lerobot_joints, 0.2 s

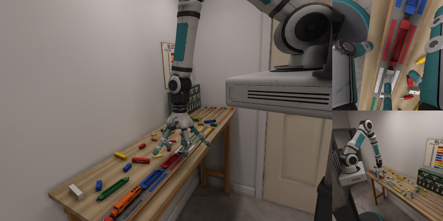R joints -32 37 131 25 10 27, 370 218 58, 1 9 -100, 94 -33 -2, 96, tips 0 -56 147, 110 -36 132, 33 46 147, -33 45 147, -111 -36 131. Torso joints 822. Base. Camera -109 619 370, 78 -57 -24, -60 -79 -9
{"j1.pos": -32.3, "j2.pos": 37.1, "j3.pos": 131.2, "j4.pos": 24.8, "j5.pos": 9.5, "j6.pos": 27.3, "grip.pos": 61, "thumb_x.pos": 0.0, "thumb_y.pos": -56.2, "thumb_z.pos": 146.9, "index_x.pos": 110.3, "index_y.pos": -35.6, "index_z.pos": 131.6, "middle_x.pos": 33.3, "middle_y.pos": 45.6, "middle_z.pos": 146.6, "ring_x.pos": -32.6, "ring_y.pos": 45.3, "ring_z.pos": 146.7, "little_x.pos": -110.7, "little_y.pos": -35.7, "little_z.pos": 131.3, "t1.pos": 821.9, "forward.pos": 0.0, "left.pos": 0.0, "turn_left.pos": 0.0}

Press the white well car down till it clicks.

{"j1.pos": -34.7, "j2.pos": 37.4, "j3.pos": 131.1, "j4.pos": 27.2, "j5.pos": 9.2, "j6.pos": -0.6, "grip.pos": 61, "thumb_x.pos": 0.0, "thumb_y.pos": -56.8, "thumb_z.pos": 146.5, "index_x.pos": 113.5, "index_y.pos": -36.6, "index_z.pos": 128.3, "middle_x.pos": 33.4, "middle_y.pos": 45.5, "middle_z.pos": 146.2, "ring_x.pos": -32.7, "ring_y.pos": 46.0, "ring_z.pos": 146.8, "little_x.pos": -113.9, "little_y.pos": -36.7, "little_z.pos": 127.9, "t1.pos": 821.9, "forward.pos": 0.0, "left.pos": -0.1, "turn_left.pos": 0.0}
